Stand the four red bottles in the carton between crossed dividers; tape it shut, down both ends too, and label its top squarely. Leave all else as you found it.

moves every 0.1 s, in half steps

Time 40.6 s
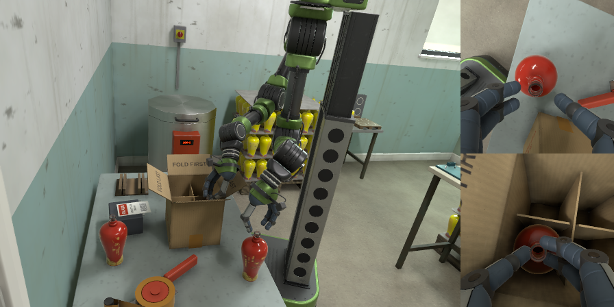C525 R496651489460589481452497587010t500485645i512512646m488513646e552582589 L534646446500600500413500451040t500529645i512472646m488472646e564609538

R501490501t500501500i500499500m500499500 L504530502
R501466501t500499500i500501500m500501500 L504542502499498501500t500496500i500504500
R500436506500500500500t500498499i500503499m500503499 L504540502t500496500i500504500m500505500
R492410526502502496500t500497499i500503499m500503499 L504526502t500496500i500504500
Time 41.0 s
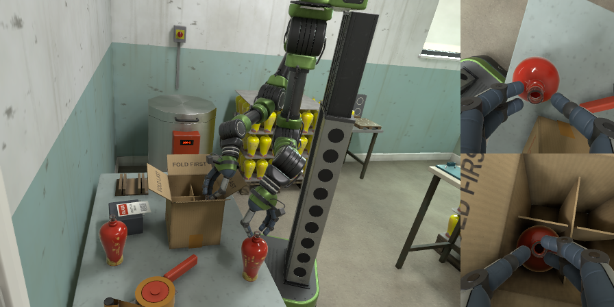C525 R496647489459589481451497587014t500483645i512513646m488515646e552583590 L534652446500600500413500451031t500525645i512477646m488477646e564609539

R479404554503504492500t500492500i500510500m500508500 Lt500496500i500504500m500504500
R460418587505506488500t500489501i500514501m500512501 Lt500496500i500504500m500505500
R446436610507510483500 Lt500496500i500504500
R438456626507512481500i500507500m500507500 Lt500496500i500504500m500505500
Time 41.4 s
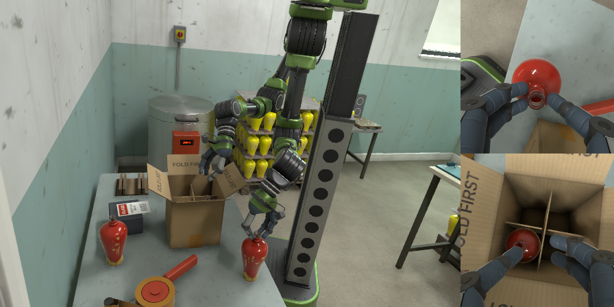C525 R490633500464592483454498589035t500473645i512525647m488525647e550587597 L534654446500600500413500450021t500520645i512481646m488482646e564609540

R435462631507512481500 Lt500496500i500504500m500505500
R434464633507512481500t500499500 L501498501t500496500i500504500m500505500
R435464634507512481500t500499500 Lt500498500i500504500m500505500
R434466633507512481500 Lt500501500i500504500m500499500
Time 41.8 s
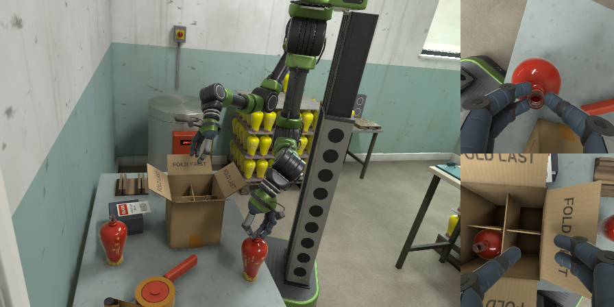C525 R479627521474596489460500592040t500471645i512528647m488528646e545591605 L534654446500600500413500450014t500517645i512485646m488486647e564609540

R434472633508512479500 Li500501500
R434490633508512479500 Lt500492497i500504498m500507497
R434508633508512479500 Lt500485495i500508497m500512496
R437534627508512479500 Lt500487495
